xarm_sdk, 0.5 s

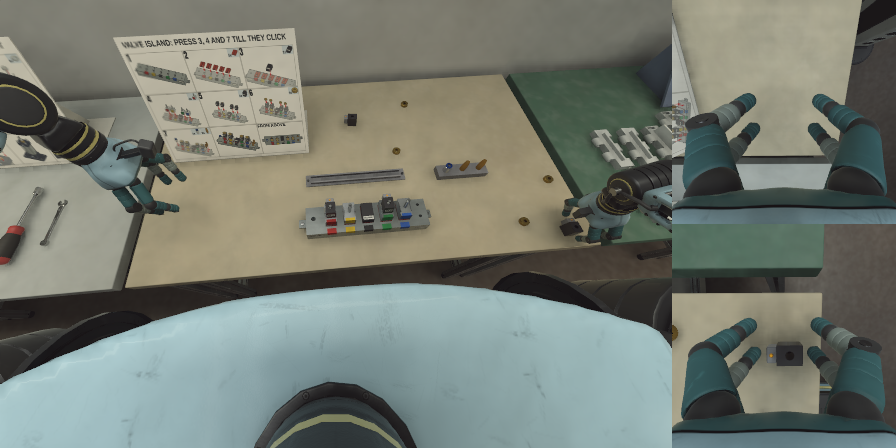R 282 -669 34, 0 -43 -90, -100 0 0, 55, tips 19 -36 131, 19 36 131, -19 36 131, -19 -35 131. L 388 321 165, 0 -21 -98, -100 2 0, 58, tips 19 37 131, 19 -37 131, -19 -36 131, -19 37 131. Base. Camera 110 -6 571, 39 -4 -92, -9 -100 0
right.set_servo_cartesian([282.4, -668.9, 34.3, -179.9, -25.3, -89.9])
right.set_gripper_position(420)
right.move_thumb(18.6, -35.8, 130.9)
right.move_index(18.6, 35.7, 131.2)
right.move_middle(-18.6, 35.7, 131.4)
right.move_ring(-18.6, -35.5, 131.1)
left.set_servo_cartesian([388.3, 320.5, 165.4, -179.8, -12.4, -91.3])
left.set_gripper_position(439)
left.move_thumb(18.6, 37.1, 131.2)
left.move_index(18.6, -36.8, 131.3)
left.move_middle(-18.6, -36.3, 130.8)
left.move_ring(-18.6, 36.8, 131.0)
base.move(0.0, 0.0, 0.0)

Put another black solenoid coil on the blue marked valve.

right.set_servo_cartesian([281.6, -668.3, 31.7, -179.8, -25.3, -89.9])
right.set_gripper_position(283)
right.move_thumb(18.6, -25.8, 130.9)
right.move_index(18.6, 25.7, 131.2)
right.move_middle(-18.6, 25.7, 131.4)
right.move_ring(-18.6, -30.5, 131.1)
left.set_servo_cartesian([388.2, 320.4, 165.3, -179.8, -12.4, -91.3])
left.set_gripper_position(442)
left.move_thumb(18.6, 36.7, 131.1)
left.move_index(18.6, -36.6, 131.3)
left.move_middle(-18.6, -36.2, 130.7)
left.move_ring(-18.6, 37.1, 131.1)
base.move(0.1, 0.2, 0.0)
